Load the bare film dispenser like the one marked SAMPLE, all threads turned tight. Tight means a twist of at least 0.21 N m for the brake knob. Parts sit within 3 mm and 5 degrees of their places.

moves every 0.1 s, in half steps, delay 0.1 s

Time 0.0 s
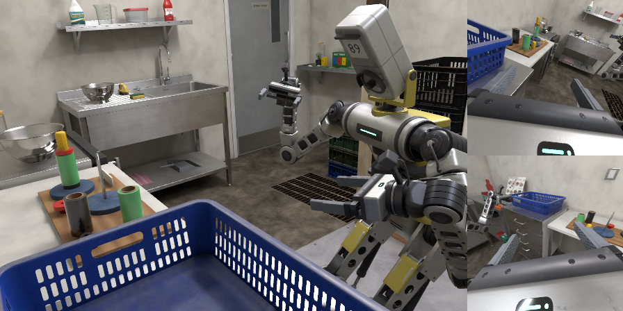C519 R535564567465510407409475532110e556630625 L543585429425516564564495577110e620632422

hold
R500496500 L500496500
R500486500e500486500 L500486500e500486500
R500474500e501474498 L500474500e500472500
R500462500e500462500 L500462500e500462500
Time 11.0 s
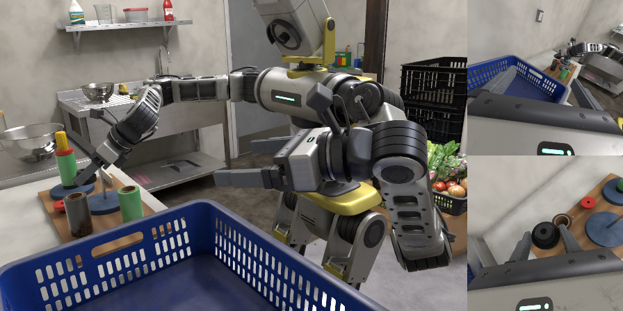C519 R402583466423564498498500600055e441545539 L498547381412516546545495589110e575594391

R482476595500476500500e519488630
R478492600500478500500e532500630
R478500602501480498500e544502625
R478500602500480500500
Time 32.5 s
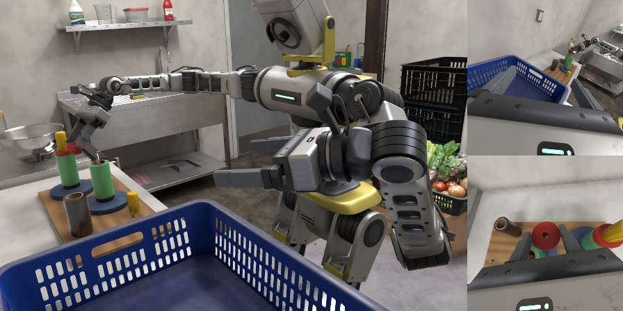C519 R378576521450569448428499569055e461545594 L498547381412516545545495589110e575594391

R564498483499508497500
R544512489499504497500
R521512494
hold
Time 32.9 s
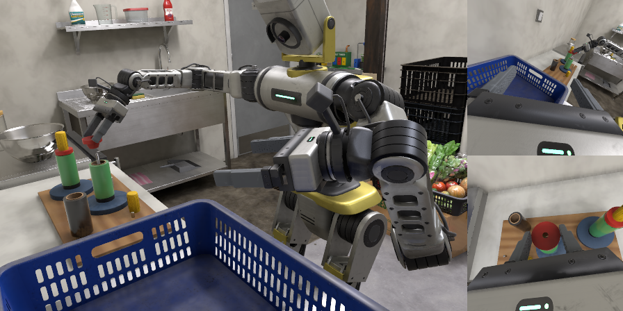C519 R391574518447569451432500574055e467545599 L498547381412516545545495589110e575594391

R501500498500500500500
hold
hold
hold
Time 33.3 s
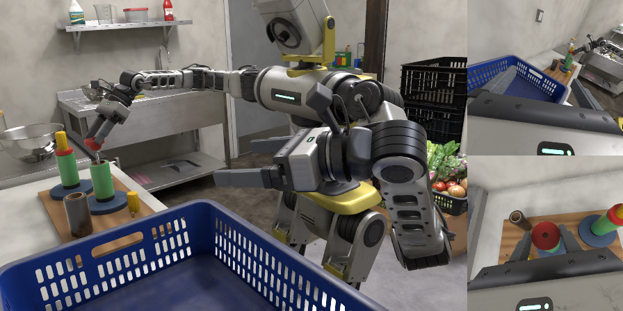C519 R392575517447569451433500574055e467545600 L498547381412516545545495589110e575594391

R500510500
R497518501
R497522501
R499522502
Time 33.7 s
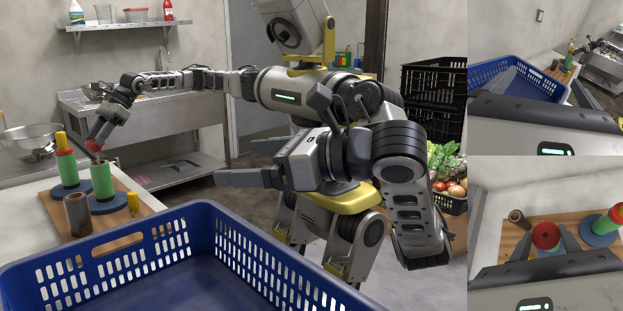C519 R392576517447569451432500574055e467545600 L498547381412516545545495589110e575594391

R502522501
R500522500
R500524500
R500526500
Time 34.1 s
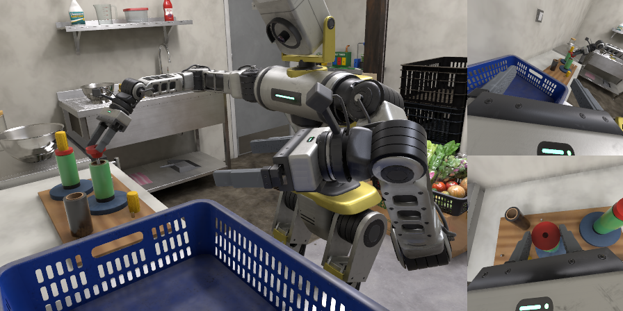C519 R392581518447569451433500574055e467546600 L498547381412516545545495589110e575594391

R500528500
R500530500
R501526498
R500520500
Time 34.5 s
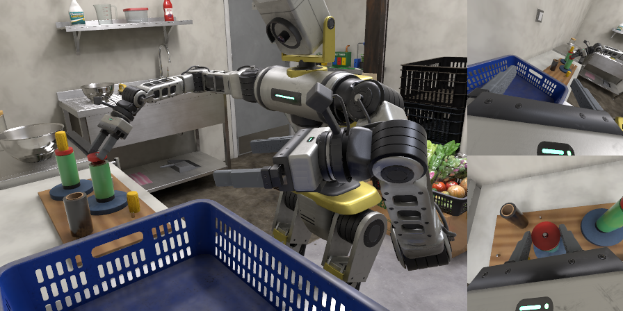C519 R392587518447569451433500574055e467546600 L498547381412516545545495589110e575594391

hold
R500504500
hold
hold
R500504500502500501521
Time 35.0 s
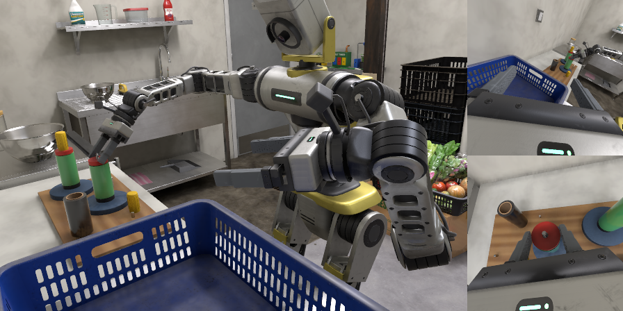C519 R392590517447569451433500574055e467547600 L498547381412516545545495589110e575594391

hold
hold
R500498500
hold
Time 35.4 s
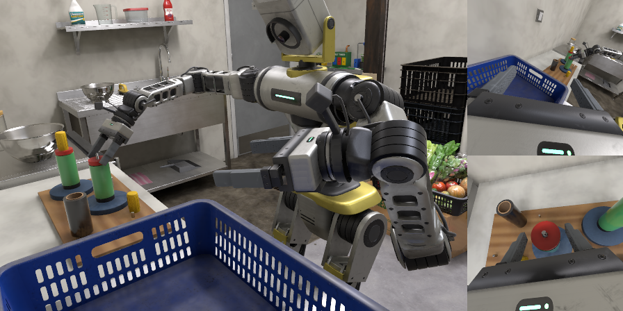C519 R392590517447569452433500574076e467547600 L498547381412516545545495589110e575594391

hold
hold
R510484509
R524468516501498498500
R541462511508490496500
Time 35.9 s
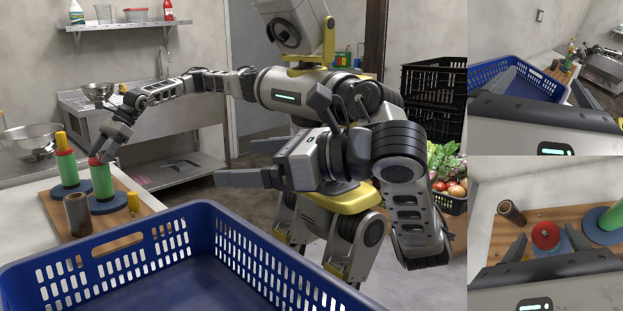C519 R393589518447569452433500574076e468546600 L498547381412516545545495589110e575594391

R548468501514484494500
R547482486521478492500
R542496474524474491500
R538504468522472490500
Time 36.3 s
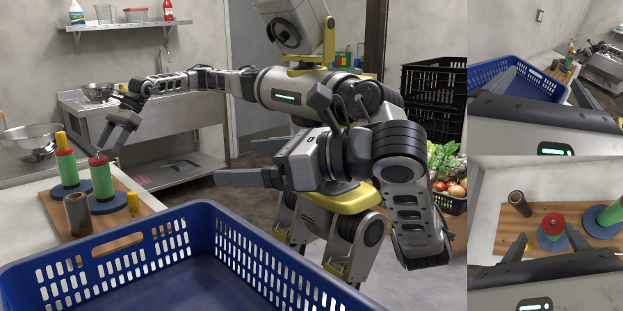C519 R401583519453574453427496568076e470545602 L498547381412516545545495589110e575594391

R535506469522474490500e469492473 Le502500501
R534510471524474491500
R531512474524474491497
R528520478522474490500
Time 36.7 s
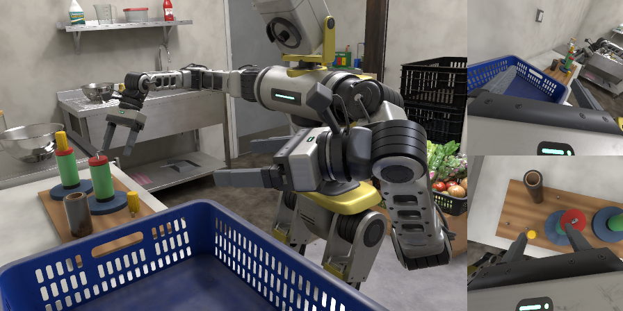C519 R410584512469586460413491548076e463544596 L498547381412516545545495589110e575594391

R523524480522474490496
R520530483524474491500
R517534487524474491496
R514540490522474490500
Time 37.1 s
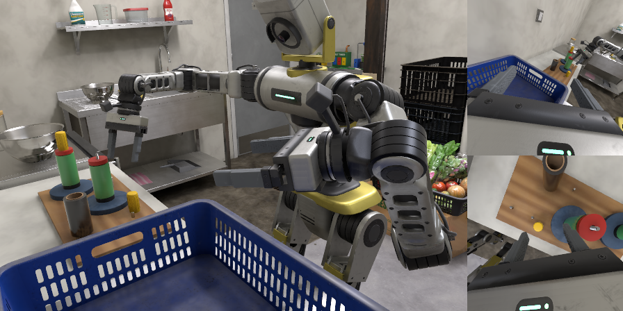C519 R415589508482594471405491529069e457544588 L498547381412516545545495589110e575594391

R509544492521474492496
R506546494523474493500
R506546494524474491496
R506544494522476490500
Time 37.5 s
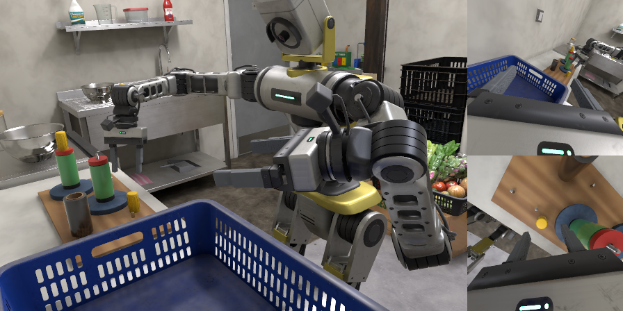C519 R418598506493599485401494508061e451545580 L498547381412516545545495589110e575594391

R506542494520478492500
R505540497514484496500
R503536499507490498500
R501520498503496499500
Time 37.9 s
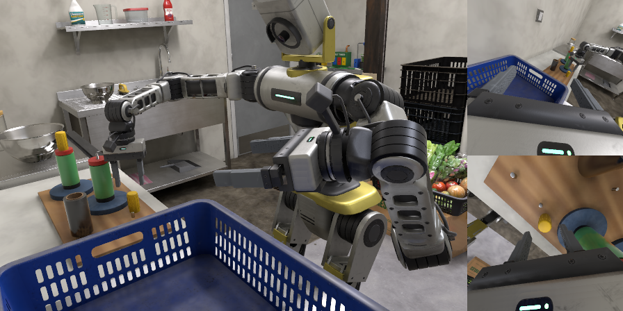C519 R419607505500600499400500491057e447547572 L498547381412516545545495589110e575594391

R500506500
R500500500
hold
hold
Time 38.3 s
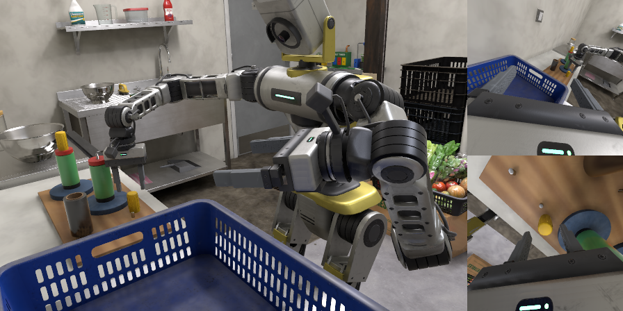C519 R419610505500600500401500489057e447548571 L498547381412516545545495589110e575594391

R500512500
R500526500500500500495
R499538502
R499540502500500500494e499508496
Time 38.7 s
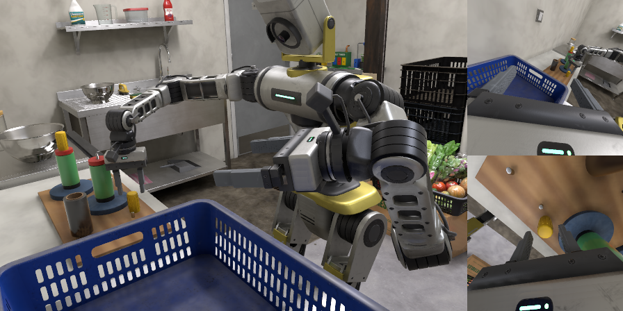C519 R419614505500600500401500489052e447549571 L498547381412516545545495589110e575594391

R500534500e499506496
R501526498e500506500
R500514500
hold
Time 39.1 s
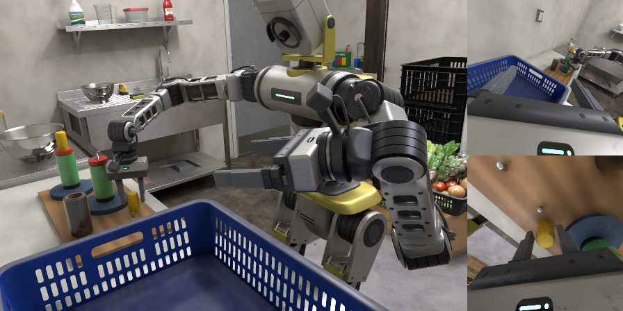C519 R419620505500600500401500489046e447551570 L498548381412516545545495589110e575594392

hold
R500500500500500500480
R500502500
hold
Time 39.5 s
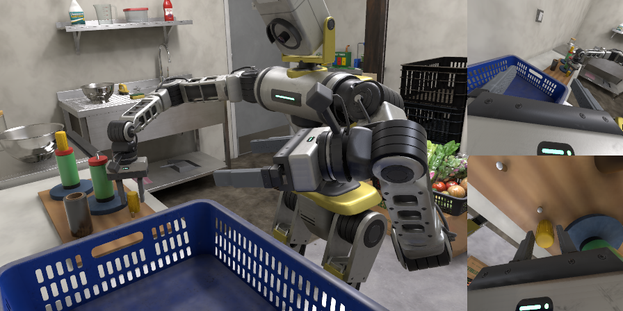C519 R419620505500600500401500489031e447551570 L498547381412516545545495589110e575594391

hold
hold
R500500500500500500494
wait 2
R500480500
R499458502500498500500
R493442502500488500500
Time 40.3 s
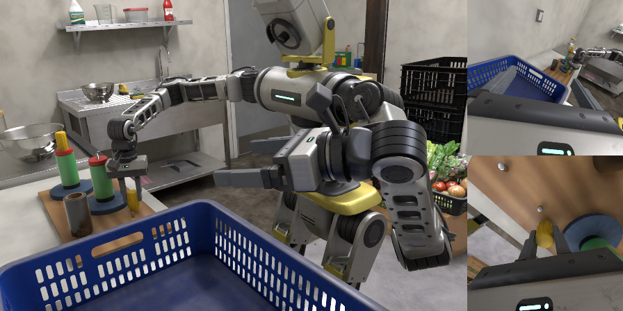C519 R419618505500600500401500489031e447551570 L498547381412516545545495589110e575594391

R488436505500476500500
R484438510500468500500
R484442512500466500500
R482444509500464500500
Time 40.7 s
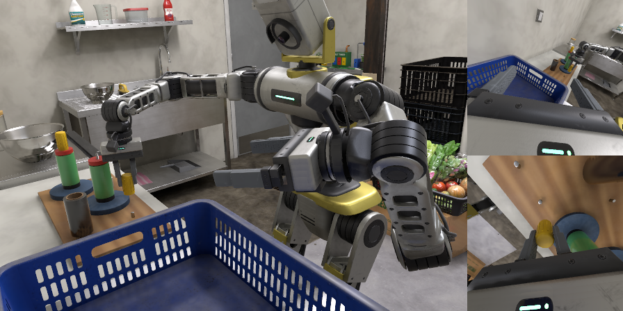C519 R416604506500600500404500471031e447547572 L498547381412516545545495589110e575594391

R482444509500464500500
R482446509500464500500
R482446509502464501500
R482444509500464500500
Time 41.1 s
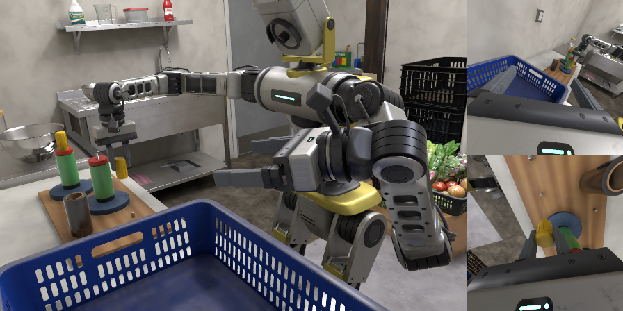C519 R413593508500600500416500446031e447543572 L498547381412516545545495589110e575594391

R482444509500464500500
R480448510500464500500e500474494
R477452512500464500500
R474458515500466500500
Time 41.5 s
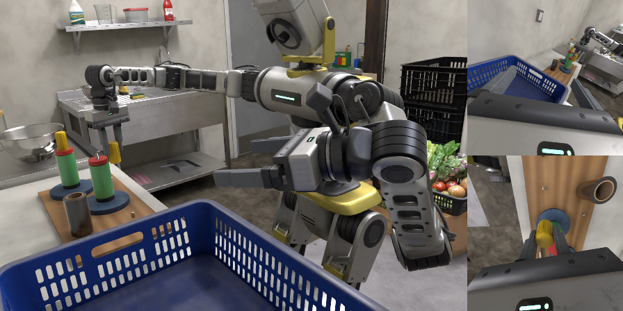C519 R408581510500600500433500426031e447539571 L498547381412516545545495589110e575594391

R472464516500466500500
R467472519502464501500
R462480519502464501500
R460486521500466500500
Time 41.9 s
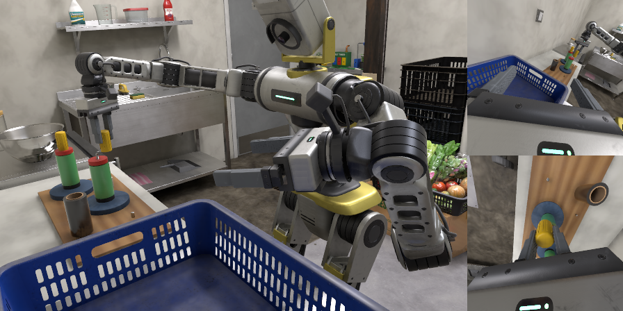C519 R402574514500600500455500411031e447536569 L498547381412516545545495589110e575594391

R459494523500468500500
R467504519499476502500
R479514512499484502500
R490510505
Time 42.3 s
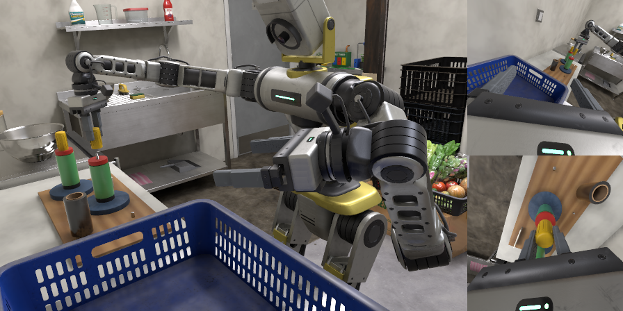C519 R394573518500600500474500403031e446535566 L498547381412516545545495589110e575594391

hold
R500500500
hold
hold
R500508500
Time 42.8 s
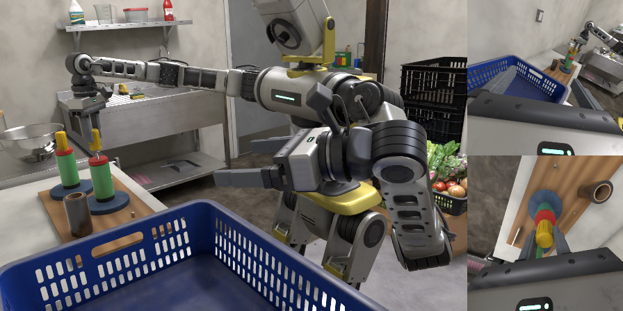C519 R393574519500600500476500403031e446535566 L498547381412516545545495589110e575594391

R497514501
R497518501
R500516500
R500516500
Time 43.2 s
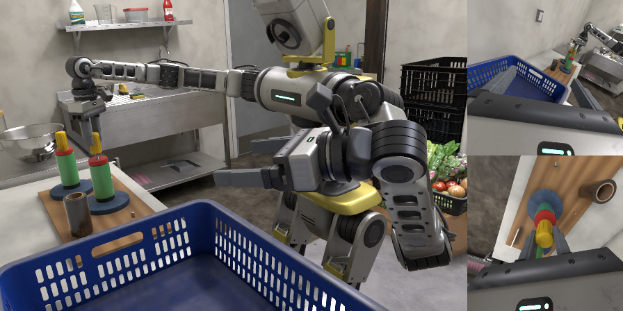C519 R393577519500600500476500403031e446536566 L498547381412516545545495589110e575594391

R500514500
R500514500
R500514500
hold
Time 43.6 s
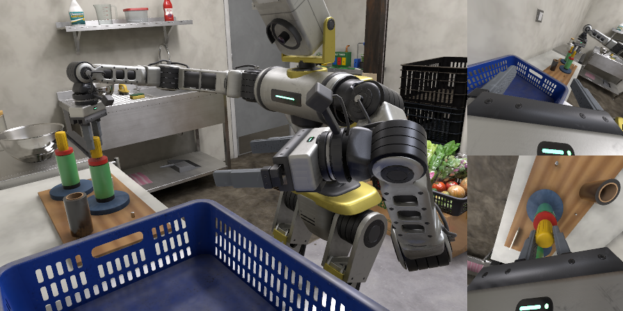C519 R393580519500600500476500403031e446538567 L498547381412516545545495589110e575594391

hold
hold
R497504501500522500500
R497504501500550500500
R498504499500578500500
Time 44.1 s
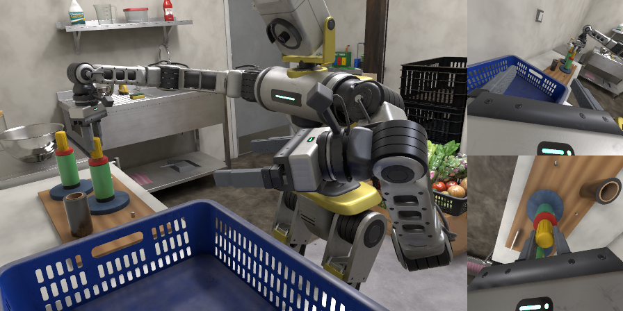C519 R393581519500600500474500403031e446538567 L498547381412516545545495589110e575594391

R498504499500600500500
R498504499500610500500
R497504501500612500500
R497504501500612500500e501496503
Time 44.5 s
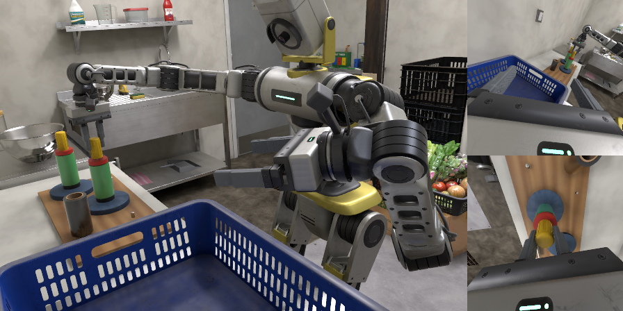C519 R393581519500600500417500444031e446538567 L498547381412516545545495589110e575594391

R498504499500612500500
R498504499500614500500
R498504499500614500500
R498504499500612500500
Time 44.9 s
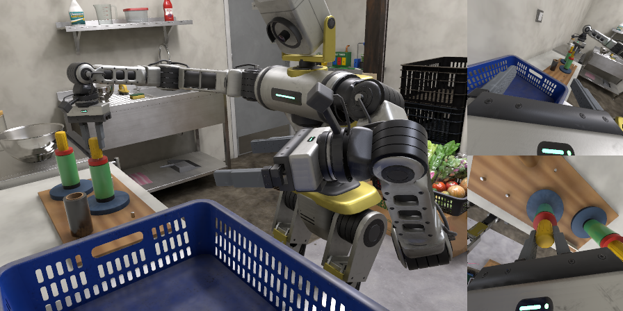C519 R393581519500600500403500523031e446538567 L498547381412516545545495589110e575594391

R497504501500612500500
R497504501500612500500
R497504501500614500500e500494500
R497504501500614500500
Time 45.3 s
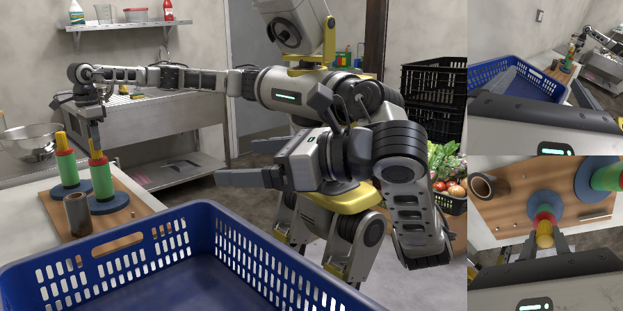C519 R393581519500600500451500587031e446538567 L498547381412516545545495589110e575594391

R497504501500612500500
R497504501500612500500
R497504501500614500500
R497504501500614500500
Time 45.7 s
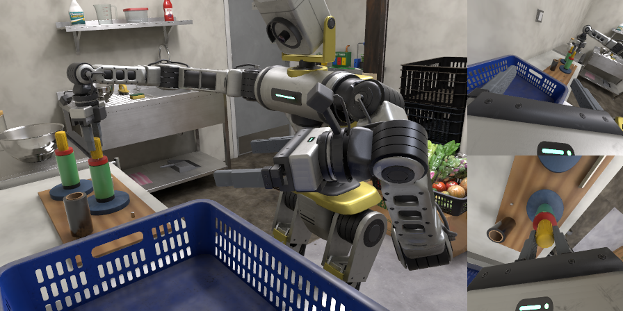C519 R393581519500600500521500598031e446537567 L498547381412516545545495589110e575594391

R497504501500612500500
R497504501500612500500
R497504501500612500500
R497504501500614500500e500494500
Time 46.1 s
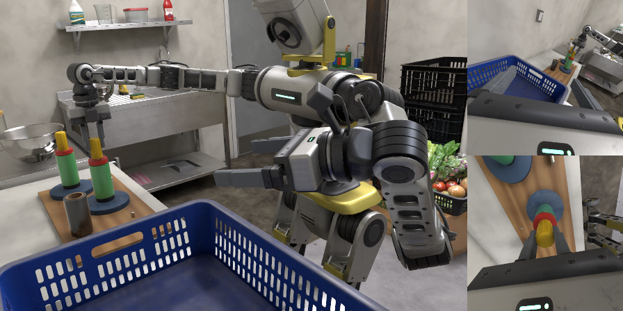C519 R393581519500600500591500542031e446538567 L498547381412516545545495589110e575594391

R497504501500610500500
R497504501500590500500
R497504501500566500500
R497504501500536500500
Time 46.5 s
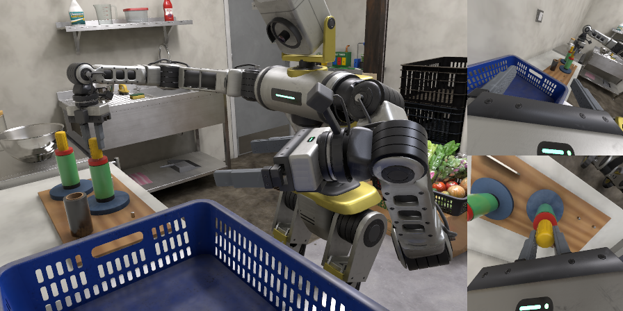C519 R393581519500600500595500468031e446537567 L498547381412516545545495589110e575594391

R497504501500514500500
hold
hold
R499504502500476500512
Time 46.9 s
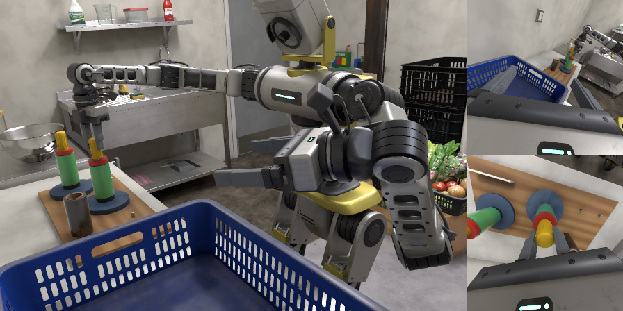C519 R393581519500600500588500453031e446537567 L498547381412516545545495589110e575594391

R499504502500450500500
R497504501500422500500
R500500500500402500500
R501498498500392500500
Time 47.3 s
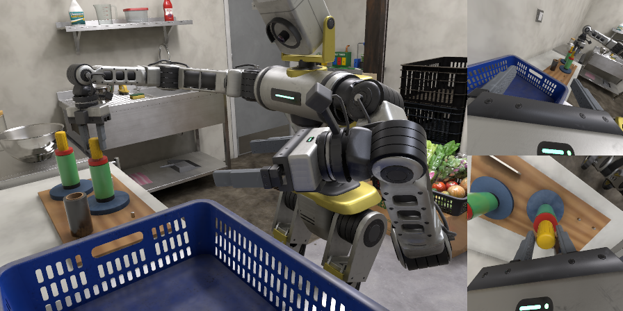C519 R393581519500600500597500476043e446538567 L498547381412516545545495589110e575594391

R501498498500390500500
R500500500500390500500
R500500500500390500500
R500500500500392500500e503492503
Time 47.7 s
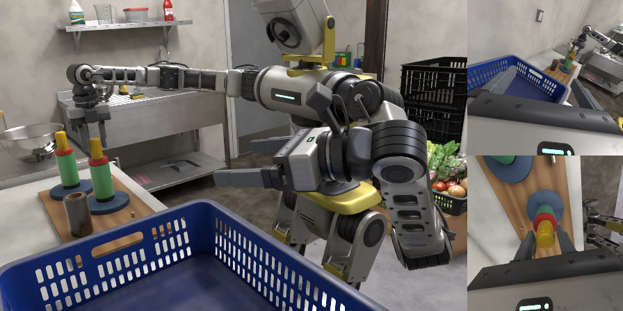C519 R393581519500600500585500553043e446538567 L498547381412516545545495589110e575594391

R500500500500392500500
R500500500500390500500
R500500500500390500500
R500500500500390500500
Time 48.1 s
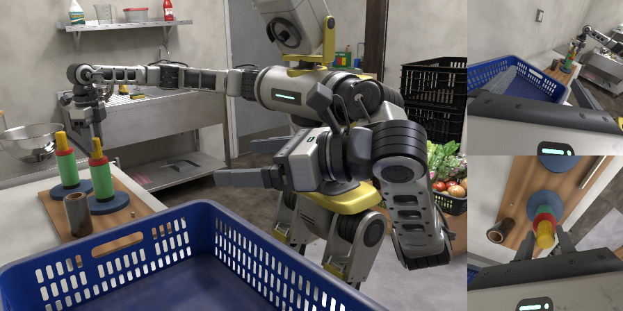C519 R393581519500600500510500599043e446537567 L498547381412516545545495589110e575594391

R500500500500390500500
R500500500498390499500
R500500500498390499500
R500500500500392500500
